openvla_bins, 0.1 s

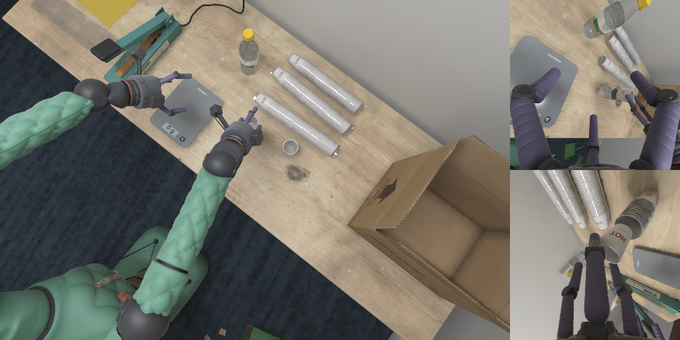R -10 -148 852, 28 -57 77, -27 73 63, 53. L -208 -234 835, 67 -26 70, 58 -40 -71, 102. Camera 1006, 0 -12 -99

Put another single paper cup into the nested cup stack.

128 128 128 128 128 128 130 128 128 128 128 128 128 255
